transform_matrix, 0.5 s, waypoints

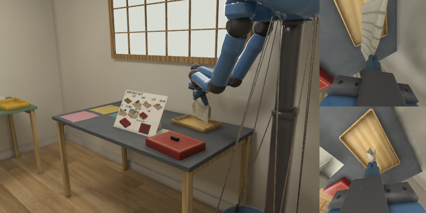R 553 -295 209, 0 0 -100, -60 -80 0, 2. L 417 -186 208, -25 -33 -91, -55 -73 41, 2. Base. Camera -346 1500 654, 55 -80 -25, -83 -56 -2
right matrix: 0.800 -0.600 0.000 0.553 -0.600 -0.800 -0.002 -0.295 0.002 0.001 -1.000 0.209; gripper: 0.002
left matrix: 0.799 -0.547 -0.249 0.417 -0.602 -0.729 -0.326 -0.186 -0.004 0.410 -0.912 0.208; gripper: 0.002
base: 0.000 0.000 0.000

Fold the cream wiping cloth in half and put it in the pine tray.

right matrix: 0.929 -0.369 0.001 0.590 -0.369 -0.929 -0.008 -0.344 0.004 0.007 -1.000 0.212; gripper: 0.005
left matrix: 0.928 -0.319 -0.194 0.429 -0.373 -0.792 -0.484 -0.274 0.001 0.521 -0.854 0.210; gripper: 0.005
